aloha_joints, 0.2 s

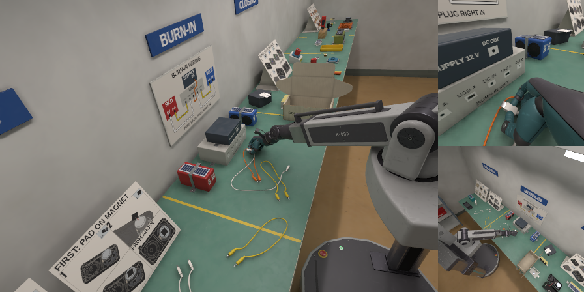R joints 38 64 55 23 -19 33, 589 -342 10, 59 29 -75, 29 -95 -13, 0, tips 18 35 105, 19 59 104, 7 33 70, -8 29 64, -17 31 56. Torso joints 702. Base. Camera 373 633 785, 29 -76 -58, -96 -25 -15
[0.663, 1.116, 0.055, 0.399, -0.330, 0.575, 0.00, 0.018, 0.035, 0.105, 0.019, 0.059, 0.104, 0.007, 0.033, 0.070, -0.008, 0.029, 0.064, -0.017, 0.031, 0.056, 0.702, 0.000, 0.000, 0.000]

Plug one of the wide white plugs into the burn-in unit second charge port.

[0.662, 1.119, 0.054, 0.398, -0.332, 0.577, 0.00, 0.019, 0.048, 0.096, 0.021, 0.046, 0.096, 0.007, 0.032, 0.069, -0.008, 0.028, 0.061, -0.017, 0.031, 0.055, 0.702, 0.000, 0.000, 0.000]
